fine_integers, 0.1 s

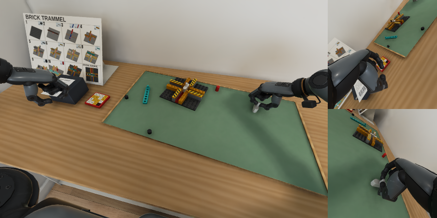R 627 -257 34, 7 10 -99, 61 78 12, 0, tips 18 35 106, 25 56 108, 6 43 72, -13 41 64. L 380 458 123, 0 0 -100, -90 44 0, 7, tips 17 -30 108, 25 -63 109, 6 -43 75, -13 -40 66. Base. Camera 127 19 457, 66 16 -73, 24 -97 0
62704,-25707,3369,10069,29339,1761,0,1760,3452,10641,2474,5554,10776,560,4347,7234,-1320,4059,6375,38013,45752,12323,-16622,26643,-55,696,1734,-2956,10756,2537,-6259,10907,560,-4345,7492,-1310,-4009,6649,0,0,0

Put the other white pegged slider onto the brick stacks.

62627,-25581,4439,10574,29139,1750,36,1798,3775,10594,2475,5363,10684,560,4348,6934,-1319,4060,6116,38002,45775,12317,-16623,26642,-56,711,1738,-2939,10759,2521,-6266,10903,560,-4346,7503,-1324,-4022,6615,-1,0,-3
